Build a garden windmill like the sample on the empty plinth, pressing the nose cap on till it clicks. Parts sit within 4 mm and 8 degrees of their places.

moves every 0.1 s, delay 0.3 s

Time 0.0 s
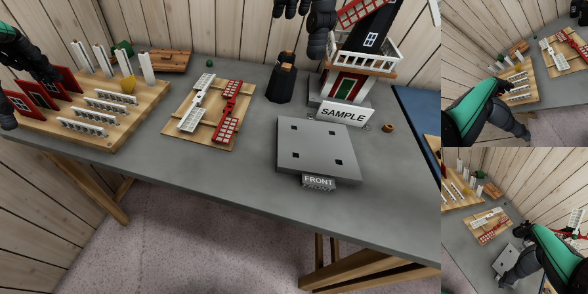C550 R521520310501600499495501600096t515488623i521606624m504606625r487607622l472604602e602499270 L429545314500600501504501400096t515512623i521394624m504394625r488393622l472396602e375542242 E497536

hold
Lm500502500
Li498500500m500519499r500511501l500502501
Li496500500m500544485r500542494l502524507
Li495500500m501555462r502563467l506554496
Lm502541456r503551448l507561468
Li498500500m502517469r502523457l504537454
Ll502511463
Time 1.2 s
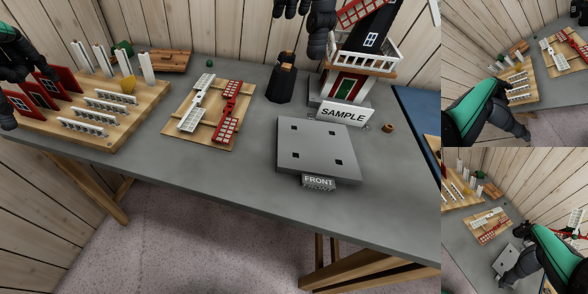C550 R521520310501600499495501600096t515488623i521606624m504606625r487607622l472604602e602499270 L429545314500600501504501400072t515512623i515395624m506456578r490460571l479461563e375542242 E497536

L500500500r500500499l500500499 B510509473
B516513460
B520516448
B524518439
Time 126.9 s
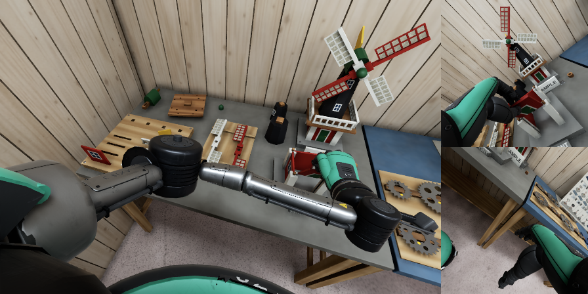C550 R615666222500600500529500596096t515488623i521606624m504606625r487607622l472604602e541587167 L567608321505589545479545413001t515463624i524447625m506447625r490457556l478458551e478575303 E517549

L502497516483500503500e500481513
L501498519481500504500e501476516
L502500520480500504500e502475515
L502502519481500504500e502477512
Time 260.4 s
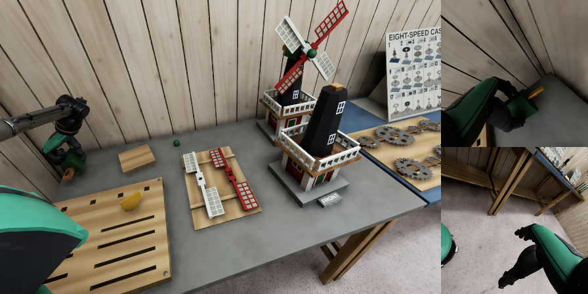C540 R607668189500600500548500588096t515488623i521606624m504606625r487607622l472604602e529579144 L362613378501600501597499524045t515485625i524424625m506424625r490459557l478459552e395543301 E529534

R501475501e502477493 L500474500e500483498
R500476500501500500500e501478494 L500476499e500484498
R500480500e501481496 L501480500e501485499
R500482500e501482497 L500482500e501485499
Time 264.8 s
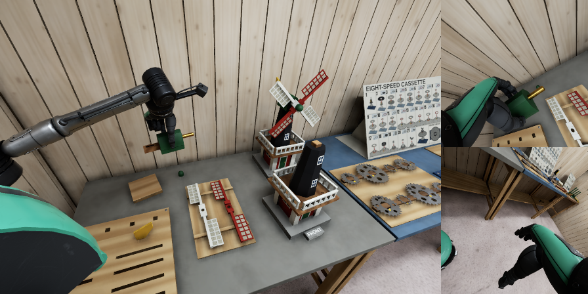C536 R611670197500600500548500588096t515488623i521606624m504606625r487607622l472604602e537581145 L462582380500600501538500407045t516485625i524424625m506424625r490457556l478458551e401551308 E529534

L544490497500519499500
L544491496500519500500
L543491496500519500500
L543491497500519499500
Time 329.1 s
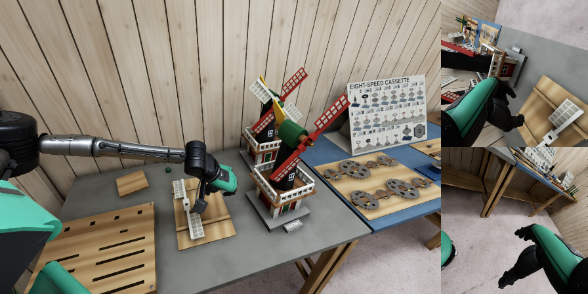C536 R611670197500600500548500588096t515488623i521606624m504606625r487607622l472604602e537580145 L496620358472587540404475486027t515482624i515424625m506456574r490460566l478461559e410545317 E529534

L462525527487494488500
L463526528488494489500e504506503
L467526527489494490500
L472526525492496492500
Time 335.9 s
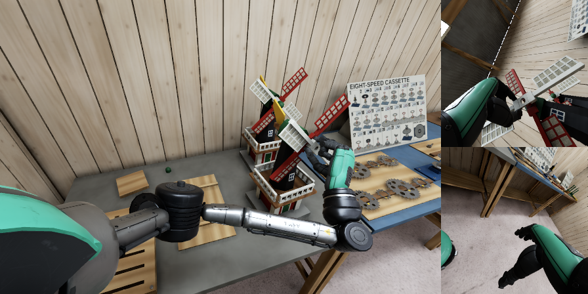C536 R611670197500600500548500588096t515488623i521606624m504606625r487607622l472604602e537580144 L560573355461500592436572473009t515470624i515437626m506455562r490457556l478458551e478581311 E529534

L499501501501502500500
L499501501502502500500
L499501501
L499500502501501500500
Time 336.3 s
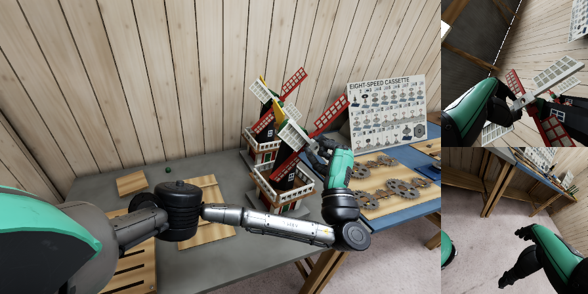C536 R611670197500600500548500588096t515488623i521606624m504606625r487607622l472604602e537580145 L559573355462499592435572474009t515470624i515437626m506455562r490457556l478458551e477581312 E529534

L499500503
L498499503
L498499503
L498500504
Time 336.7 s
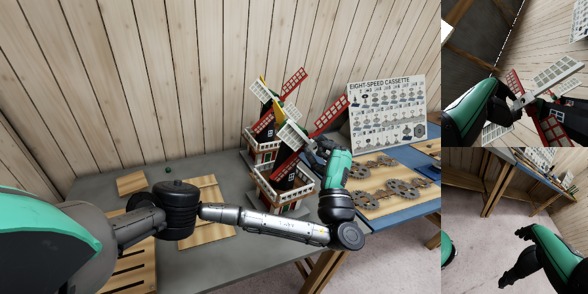C536 R611670197500600500548500588096t515488623i521606624m504606625r487607622l472604602e537580145 L559573356464497593435572477009t515470624i515437626m506455562r490457556l478458551e476581312 E529534

L499500504
hold
hold
hold
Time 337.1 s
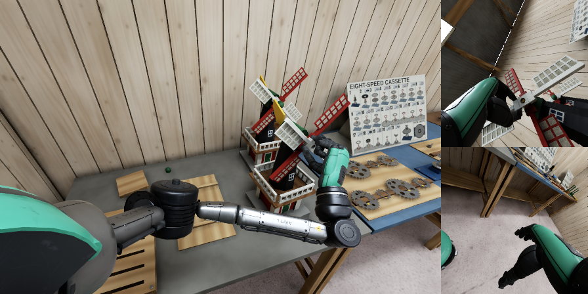C536 R611670197500600500548500588096t515488623i521606624m504606625r487607622l472604602e537580145 L558573358464497593435572477009t515470624i515437626m506455562r490457556l478458551e475581313 E529534

L501500496
L502500493
L503500493
hold
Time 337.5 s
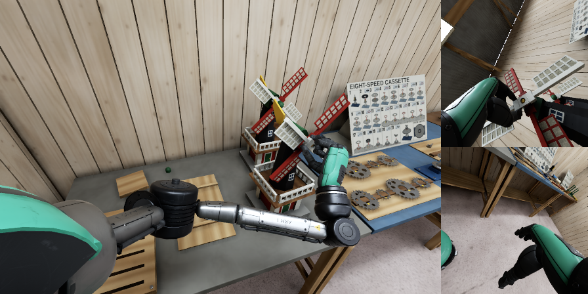C536 R611670197500600500548500588096t515488623i521606624m504606625r487607622l472604602e537580145 L558573358464497593435572477009t515470624i515437626m506455562r490457556l478458551e475581313 E529534

hold
hold
L499499501
L499499501500500501500
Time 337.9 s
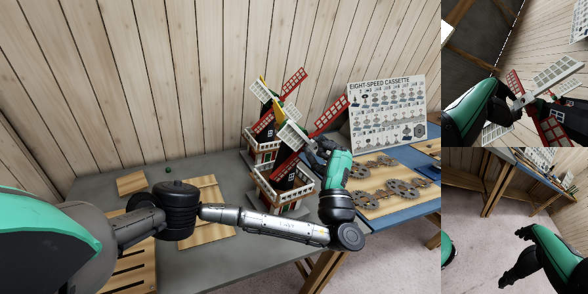C536 R611670197500600500548500588096t515488623i521606624m504606625r487607622l472604602e537580145 L559573356464497593435572477009t515470624i515437626m506455562r490457556l478458551e476581312 E529534

L499499502
L499500502
L498500503
L498500504
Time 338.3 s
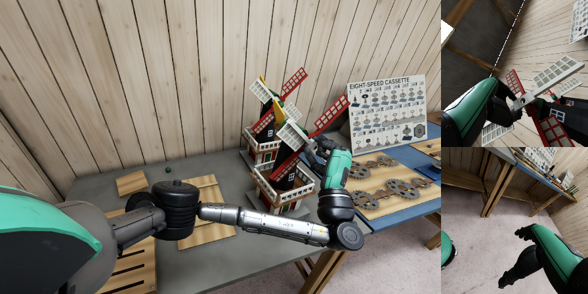C536 R611670197500600500548500588096t515488623i521606624m504606625r487607622l472604602e537580145 L559573356464497593434572477009t515470624i515437626m506455562r490457556l478458551e476581312 E529534

L499499504
L499499503
hold
hold
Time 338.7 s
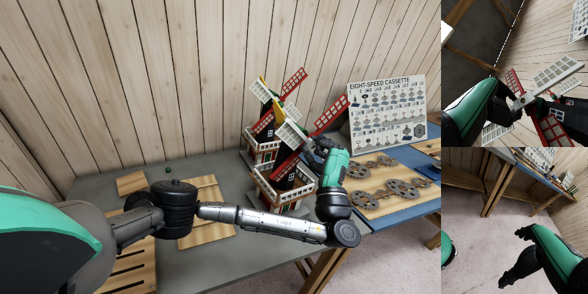C536 R611670197500600500548500588096t515488623i521606624m504606625r487607622l472604602e537580145 L558573357464497593434572477009t515470624i515437626m506455562r490457556l478458551e475581313 E529534

hold
hold
hold
hold
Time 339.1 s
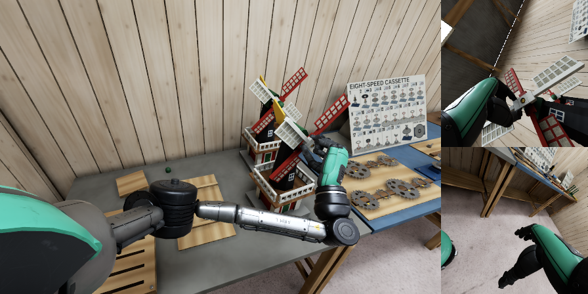C536 R611670197500600500548500588096t515488623i521606624m504606625r487607622l472604602e537580145 L558573358464497593434572477009t515470624i515437626m506455562r490457556l478458551e475581313 E529534

hold
L499500503
L498500505
L497499505
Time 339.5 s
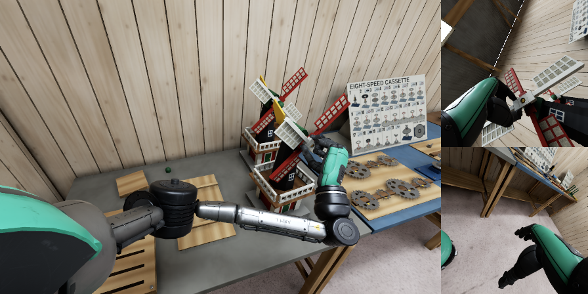C536 R611670197500600500548500588096t515488623i521606624m504606625r487607622l472604602e537580145 L558573358464497593434572477009t515470624i515437626m506455562r490457556l478458551e475581313 E529534

L498499504
L498500503
L499501502
L499500502
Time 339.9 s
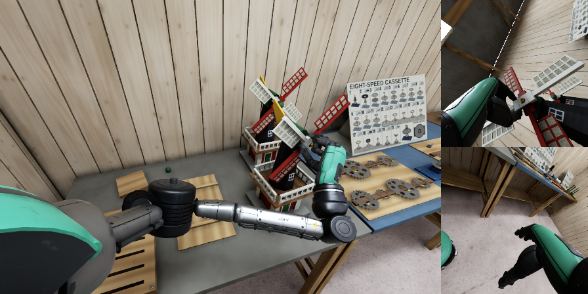C536 R611670197500600500548500588096t515488623i521606624m504606625r487607622l472604602e537580145 L557573360464497593434572477009t515470624i515437626m506455562r490457556l478458551e474581313 E529534

hold
hold
L500500501
hold
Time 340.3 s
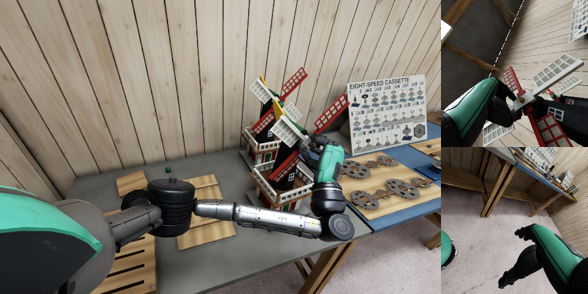C536 R611670197500600500548500588096t515488623i521606624m504606625r487607622l472604602e537580145 L557573361464497593434572477009t515470624i515437626m506455562r490457556l478458551e474581314 E529534

hold
hold
hold
hold
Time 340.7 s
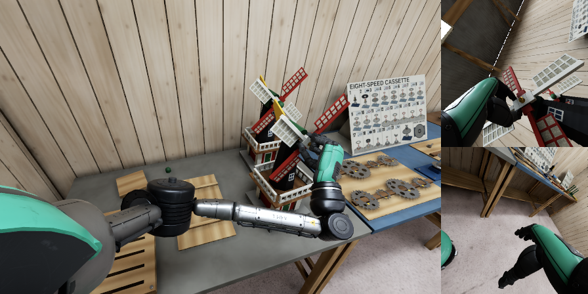C536 R611670197500600500548500588096t515488623i521606624m504606625r487607622l472604602e537580145 L557573361464497593434572477009t515470624i515437626m506455562r490457556l478458551e474580314 E529534

L499500501501498501500
L499500502502497501500e504496501
L500500502501498502500
L500500502500499502500t502483495i503518494
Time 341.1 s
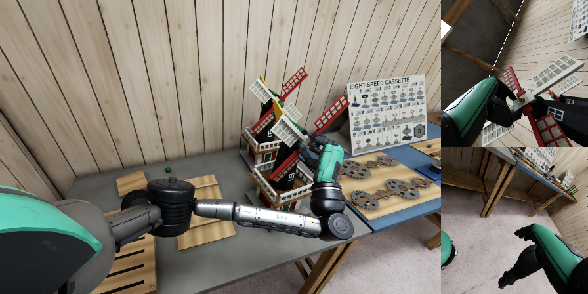C536 R611670197500600500548500588096t515488623i521606624m504606625r487607622l472604602e537580145 L557573361464497593434572477009t515470624i515437626m506455562r490457556l478458551e474580314 E529534

Lt501494499i501506499
Lt500501500i500499500
Lt500501500i500499500
Lt500502500i500499500
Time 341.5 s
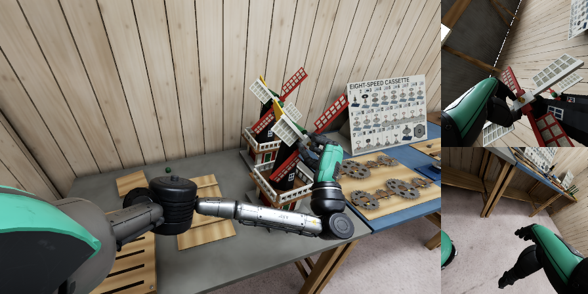C536 R611670197500600500548500588096t515488623i521606624m504606625r487607622l472604602e537580145 L557573362461494592433570476009t515470624i515437626m506455562r490457556l478458551e475579314 E529534

Lt500502500i500498500
Lt500505499i500494499m500500502r500501501l500501501
Lt500507500i500493499r500501502l500500503
Lt500505500m500502507r500502506l500501504
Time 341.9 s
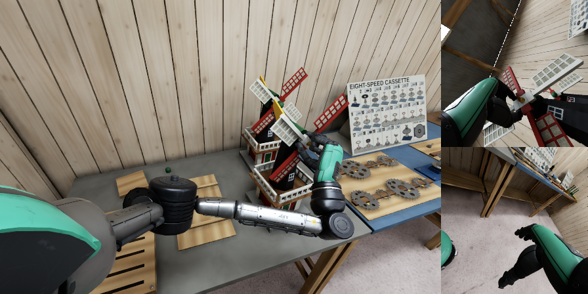C536 R611670197500600500548500588096t515488623i521606624m504606625r487607622l472604602e537580145 L557573362461495592433570476013t515472625i515434626m506455562r490457556l478458551e475579314 E529534

Li500498500m500502508r500501504l501503504
L501500498t500502500i500498500m500501507r500501507l501502505
L504500490m500499505r500501505l501501503
L508500480m500500502r500501503
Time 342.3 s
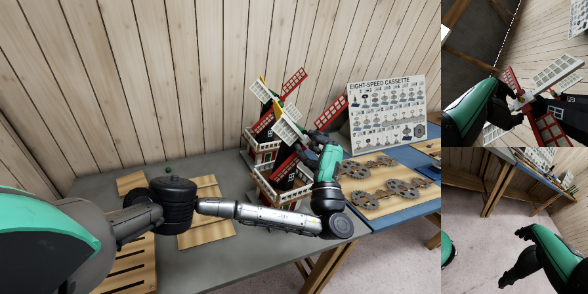C536 R611670197500600500548500588096t515488623i521606624m504606625r487607622l472604602e537580145 L557573362461495592433570476021t515478624i515427625m506457567r490459560l478459554e475579314 E529534

L511500473m500499502r500500502l500500502
L511501468
L513500461
L514500456
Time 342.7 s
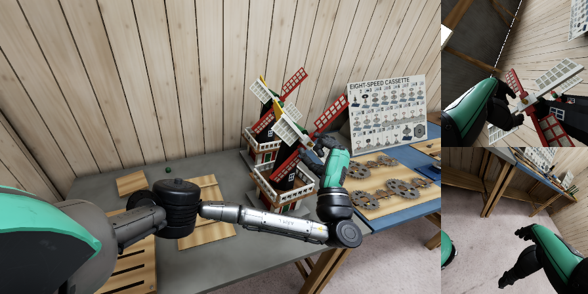C536 R611670197500600500548500588096t515488623i521606624m504606625r487607622l472604602e537580144 L559573356461495592433570476023t515480624i515426625m506457573r490460565l479461558e476580313 E529534

L512500462
L508500473e510509485
L504499486e504508489
hold
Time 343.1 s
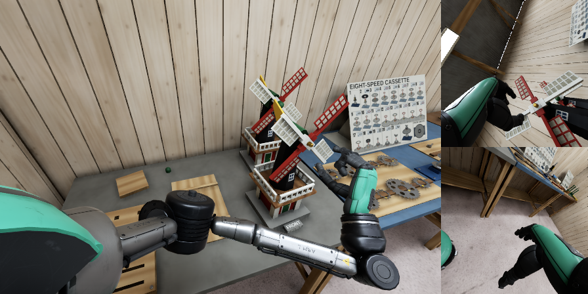C536 R611670197500600500548500588096t515488623i521606624m504606625r487607622l472604602e537580145 L565574339462495592433570476024t515480624i515426625m506456574r490459566l478461560e483583307 E529534

hold
hold
hold
hold
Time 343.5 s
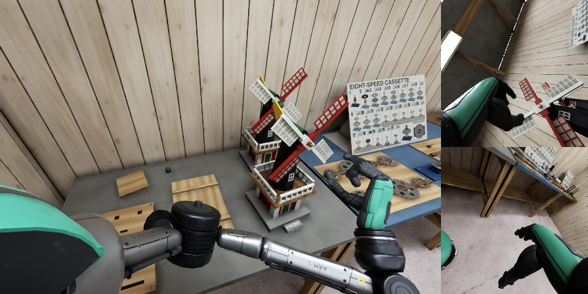C536 R611670197500600500548500588096t515488623i521606624m504606625r487607622l472604602e537581145 L566573334461494592433570476024t515480624i515426625m506456574r490459566l478461560e486585303 E529534

Lt500501501i500499501m500500501
Lt500508501i501491502m499499510
Lt500519501i503484501m498487533
Lt500527499i505475499m499457547
Lt500524498i507478498m499443538
Lm502457516
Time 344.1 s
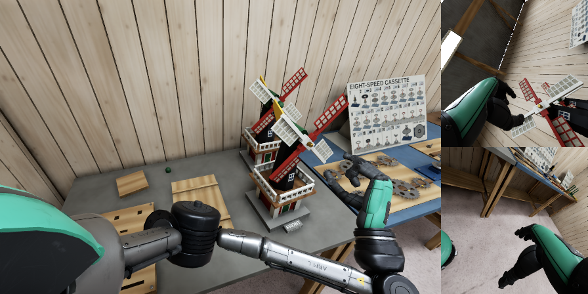C536 R611670197500600500548500588096t515488623i521606624m504606625r487607622l472604602e537581145 L566574334461494592433570476028t515482625i515423626m506457577r490459566l478461560e486585303 E529534

Li504495499m502476502
Lm501490499
hold
Li500499500
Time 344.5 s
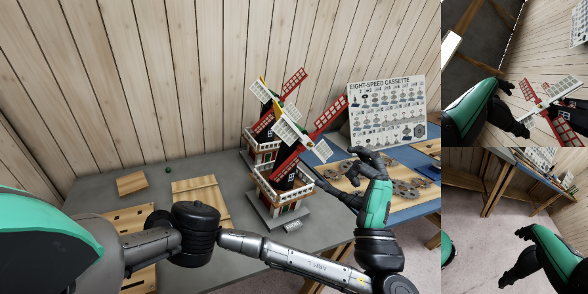C536 R611670197500600500548500588096t515488623i521606624m504606625r487607622l472604602e537581145 L566574334461494592433570476095t515510624i522397625m505404626r490459566l478461560e486585303 E529534

hold
B506502500
B516505500
B526507500
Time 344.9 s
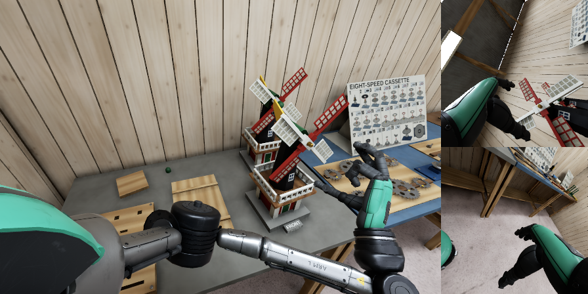C536 R611670197500600500548500588096t515488623i521606624m504606625r487607622l472604602e537581145 L566574334461494592433570476096t515512623i524394624m506394625r490459566l478461560e486585303 E529534

L501503507 B533509501
B537510501
B536510501
B530508500
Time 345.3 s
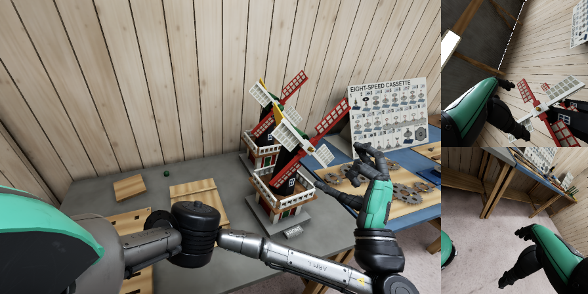C535 R611670198500600500548500588096t515488623i521606624m504606625r487607622l472604602e537581144 L566573335461494592433570476096t515512623i524395625m506394625r490459566l478461560e486585302 E529534

B521506500
B510503500
hold
hold
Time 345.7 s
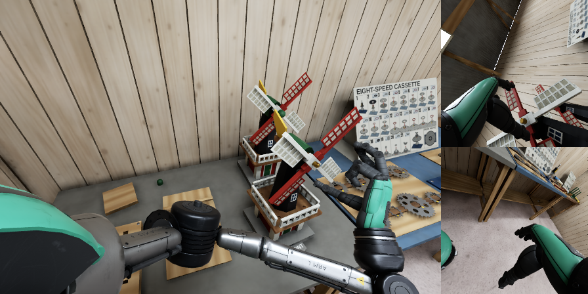C536 R611670197500600500548501588096t515488623i521606624m504606625r487607622l472604602e536580142 L566574334461495592433570476096t515512623i524395625m506394625r490459566l478461560e485585300 E529534

hold
hold
hold
hold
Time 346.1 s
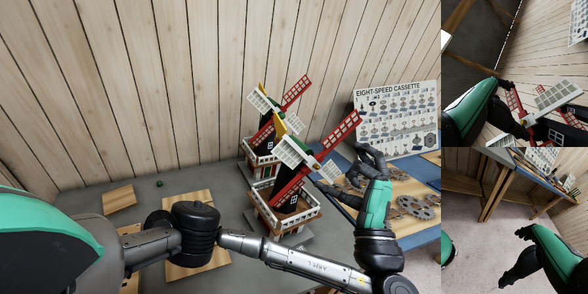C536 R611670198500600500548500588096t515488623i521606624m504606625r487607622l472604602e537581145 L566573334461494592433570476096t515512623i524395625m506394625r490459566l478461560e486585304 E529534

hold
hold
L499500498t500498500i500501500m500501500
L498502490t500489501i500507500m500507500e499507493
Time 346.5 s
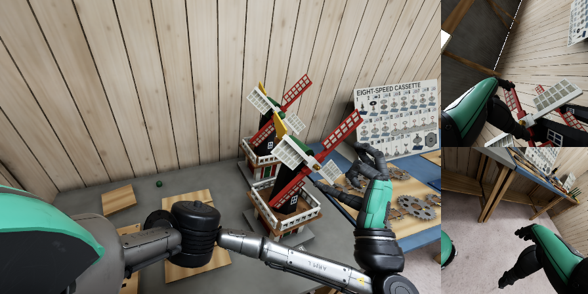C536 R611670197500600500548500588096t515488623i521606624m504606625r487607622l472604602e537580144 L566574334461494592433570476096t515512623i524395625m506394625r490459566l478461560e486585302 E529534

L495505480498499499500t500484501i500511500m500512500e498516484
L487509473496498496500t500485501i500510500m500513500e493525475
L476513470494497494500t500487500i500510500m500513500e484532469
L464517474492496492500t500487500i500512500m500512500e475534467
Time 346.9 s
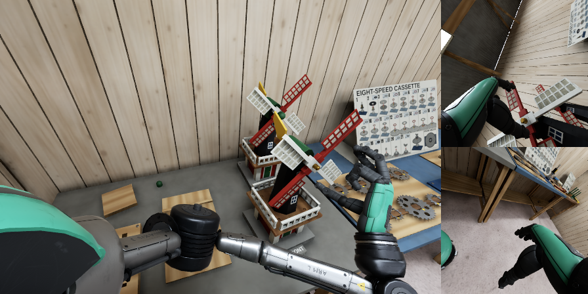C536 R611670197500600500548500588096t515488623i521606624m504606625r487607622l472604602e537581144 L566574331461495592433570476090t515505624i524401626m506399625r490459566l478461560e485587302 E529534

L456520482491495491500t500494500i500511500m500512500e468531468
L451521491490495491500t500495500i500510500m500510500e463525475
L449521499490495491500t500497500i500505500m500505500e460520477
L449521507490495490500i500503500m500503500e458516480
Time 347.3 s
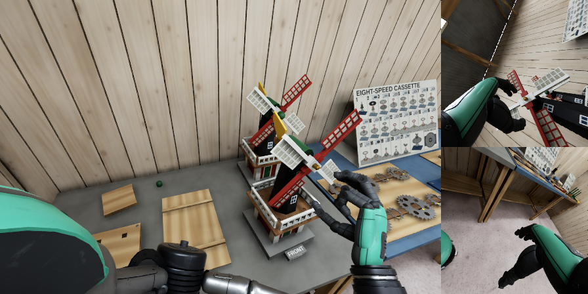C536 R611670197500600500548500588096t515488623i521606624m504606625r487607622l472604602e537580145 L554581320458508590441573466057t515488624i524416625m506415625r490459566l478461560e479599290 E529534

L449520512490494490500i500502500
L450519516489494490500t501492499i500505499m500505499r500500498l501500498e458507487
L451519520489495490500t500498500i500501500m500501500r500501500l501500500e458507476
L452519523489495490500t500501500i500499500m500499500e460504474
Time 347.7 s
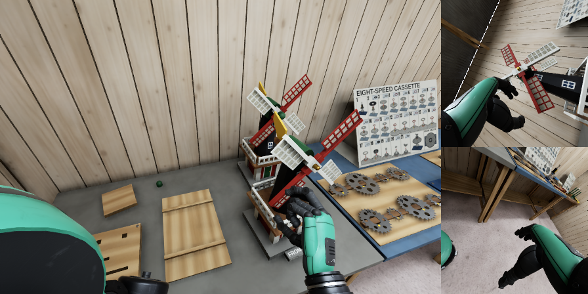C536 R611670197500600500548500588096t515488623i521606624m504606625r487607622l472604602e537581145 L533591320455528585454574451047t515484624i524423626m506423625r490459566l478461560e462608280 E529534

L452518526490495491500r500500501l500500501e461499485
L454517528490495491500
L455517531490495490500
L456517533489495490500
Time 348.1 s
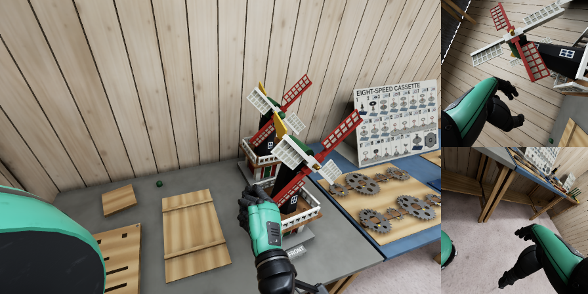C536 R611670197500600500548500588096t515488623i521606624m504606625r487607622l472604602e537581145 L512600328455548575468570436043t515482624i524424625m506424625r490460566l479461560e445611272 E529534

L456517533489495490500
L457516534489495490500e469487503
L458516535489495490500e471486504
L459516537489495490500e475487503
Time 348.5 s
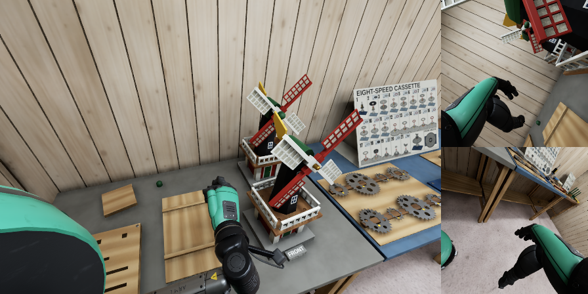C536 R611670197500600500548500588096t515488623i521606624m504606625r487607622l472604602e537580145 L493608341458565563483563424045t515483624i524424625m506423625r490460566l479461560e429608270 E529534

L459516538489495490500e479488503
L460517538490496490500e483489504
L461517539490496490500e486490505
L461517540489495490500e491492509
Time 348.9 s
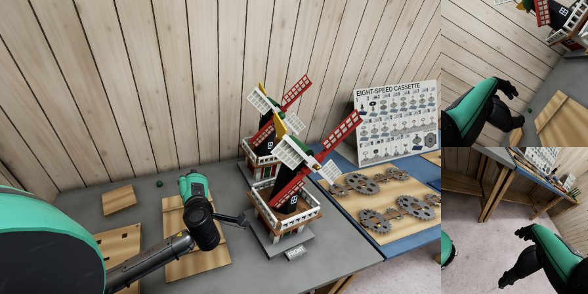C536 R611670197500600500548500588096t515488623i521606624m504606625r487607622l472604602e537581145 L476615355464580549497551414045t515483624i524424625m506423625r490460566l479461560e417602271 E529534

L461516541489495490500e494493512
L462517541489495490500e497493515
L463518542490495490500e500493518
L464519542490495490500
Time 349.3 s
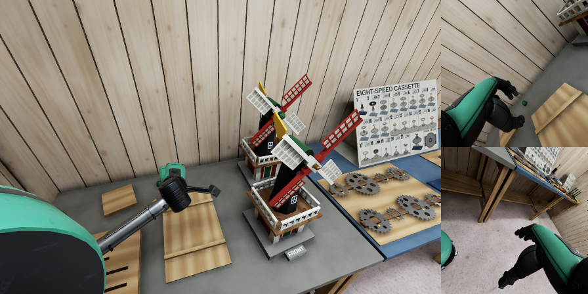C536 R611670197500600500548500588096t515488623i521606624m504606625r487607622l472604602e537580145 L461622369473590535508538408045t515483624i524424625m506423625r490460566l479461560e411598273 E529534

L464521542490496490500
L466523542490496489500
L468524541490496490500
L472526535492496492500
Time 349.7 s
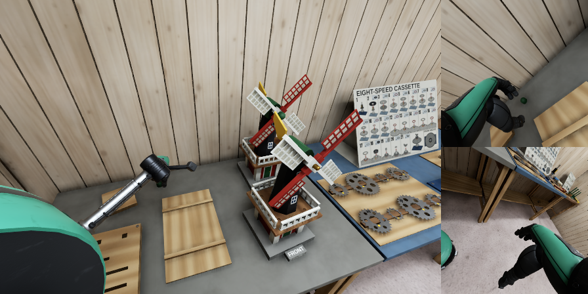C536 R611670197500600500548500588096t515488623i521606624m504606625r487607622l472604602e537581145 L446630386484597519519522404045t515483624i524424625m506423625r490460566l479461560e411595281 E529534

L478528528494497494500
L487529517
L495528509
L499526503
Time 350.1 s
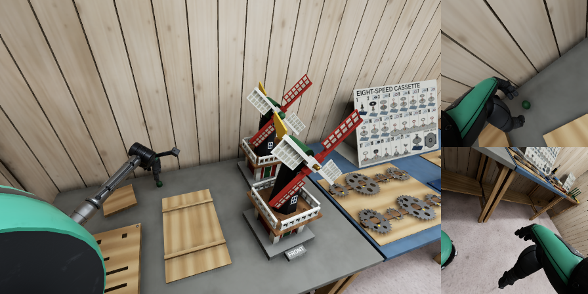C536 R611670197500600500548500588096t515488623i521606624m504606625r487607622l472604602e537581144 L432642403498600503527503404045t515483624i524424625m506423625r490460566l479461560e417592293 E529534

L500521501500500500500
L501512500
hold
L500500500
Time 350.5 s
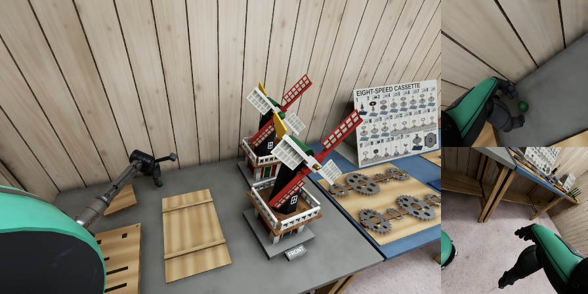C536 R611670197500600500548500588096t515488623i521606624m504606625r487607622l472604602e537581145 L429653406500600501528501404045t515483624i524424625m506423625r490460566l479461560e422591299 E529534

hold
L500501500t500497500i500503500m500502500
L501505501i500501500m500501500
L502509502t501490499i500504500m500504500r500500498l500500498
Lt500500501i500501500m501500500r500500499l500500499
Lt500493499i500505499m500504499r500500499
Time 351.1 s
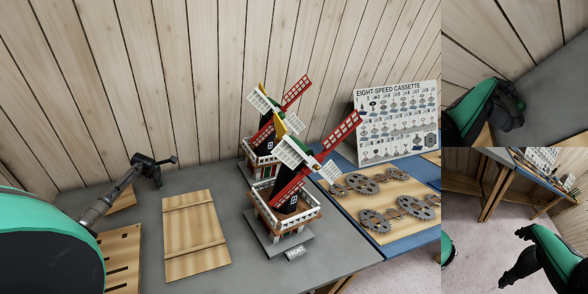C536 R611670197500600500548500588096t515488623i521606624m504606625r487607622l472604602e537581145 L429655406500600501528501404044t515483624i524424625m506423625r490460566l479461560e423592299 E529534

L500500500t499503500i501500500m500501500r500500501l500500501
Lt500496500i500504500m500504501
Lm500503501
Li500504500m500504500
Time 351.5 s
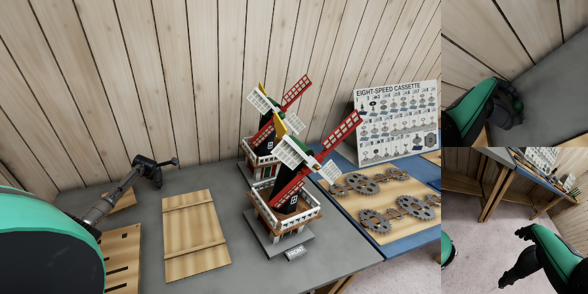C536 R611670197500600500548500588096t515488623i521606624m504606625r487607622l472604602e537581145 L430658407500600501528501404037t515478624i524427625m506426625r490460565l479461559e425592300 E529534

Lt500496500i500504500m500505500
Lt500496500i500504500m500505500
Lt500496500i500504500m500505500
Lt500496500i500504500m500505500
